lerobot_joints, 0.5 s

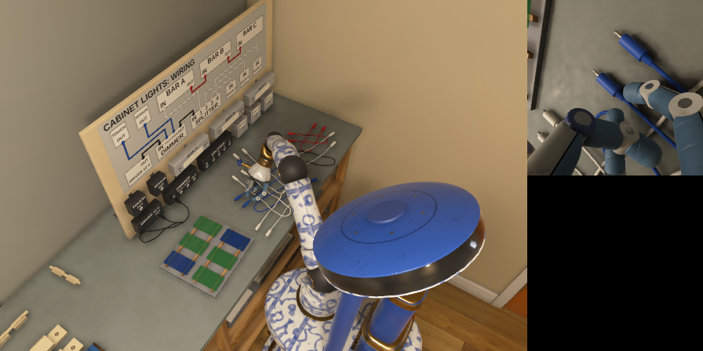R joints 33 46 -12 79 38 81 41, 501 -215 33, 9 57 -81, -13 -80 -58, 26, tips 0 28 102, 15 9 146, -15 9 146. Torso joints 479. Base. Camera -127 613 1360, 37 -54 -76, -83 -56 0
{"j1.pos": 32.7, "j2.pos": 45.7, "j3.pos": -12.5, "j4.pos": 79.3, "j5.pos": 37.9, "j6.pos": 81.3, "j7.pos": 41.1, "grip.pos": 18, "thumb_x.pos": 0.0, "thumb_y.pos": 27.9, "thumb_z.pos": 102.2, "index_x.pos": 15.2, "index_y.pos": 8.5, "index_z.pos": 146.3, "middle_x.pos": -15.2, "middle_y.pos": 8.6, "middle_z.pos": 146.4, "t1.pos": 478.6, "forward.pos": 0.0, "left.pos": 0.0, "turn_left.pos": 0.0}

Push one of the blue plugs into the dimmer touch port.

{"j1.pos": 32.3, "j2.pos": 46.8, "j3.pos": -12.1, "j4.pos": 81.0, "j5.pos": 38.5, "j6.pos": 78.6, "j7.pos": 40.1, "grip.pos": 18, "thumb_x.pos": 0.0, "thumb_y.pos": 28.0, "thumb_z.pos": 102.1, "index_x.pos": 15.1, "index_y.pos": 8.4, "index_z.pos": 146.2, "middle_x.pos": -14.9, "middle_y.pos": 8.5, "middle_z.pos": 145.9, "t1.pos": 478.6, "forward.pos": 0.0, "left.pos": 0.0, "turn_left.pos": 0.0}
